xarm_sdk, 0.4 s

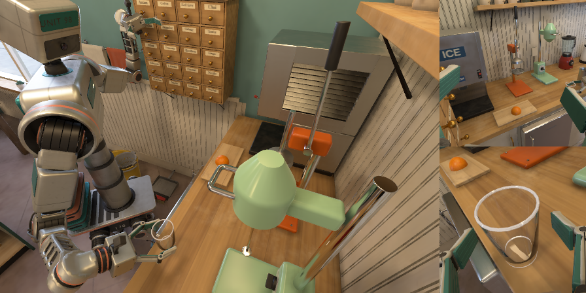R 272 -570 63, 87 24 -42, 27 -96 0, 112. L 424 226 564, 35 -93 -7, -90 -32 -29, 144. Camera 307 -945 752, 31 70 -64, 92 -39 2
right.set_servo_cartesian([271.8, -570.3, 62.7, -179.8, -65.3, 15.4])
right.set_gripper_position(661)
left.set_servo_cartesian([424.3, 226.1, 563.7, -103.5, -72.5, -146.3])
left.set_gripper_position(850)

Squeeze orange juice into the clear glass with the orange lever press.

right.set_servo_cartesian([282.1, -567.5, 57.3, -180.0, -65.2, 15.2])
